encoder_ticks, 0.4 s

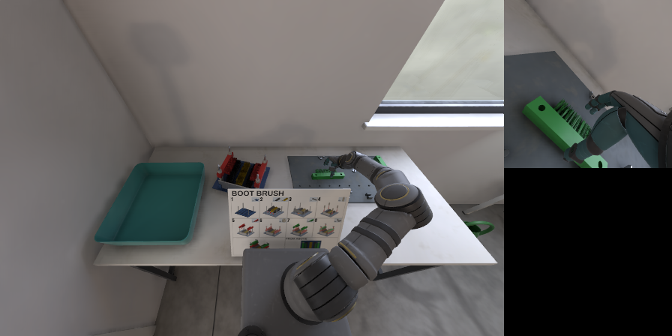R joints 59 67 45 72 -34 24 -22, 587 -252 59, 0 0 -100, 100 3 0, 70, tips 12 -3 104, 20 80 106, 6 80 105. Torso joints 581. Base. Head 0 50. Camera 17 158 749, 64 0 -77, 0 -100 0
2723,2812,2560,2868,1664,2323,1800,70,12,-3,104,20,80,106,6,80,105,581,0,0,2048,2048,2616

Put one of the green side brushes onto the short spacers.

2708,2856,2543,2843,1658,2303,1788,70,12,-2,104,20,81,106,6,81,105,581,0,0,2048,2047,2616
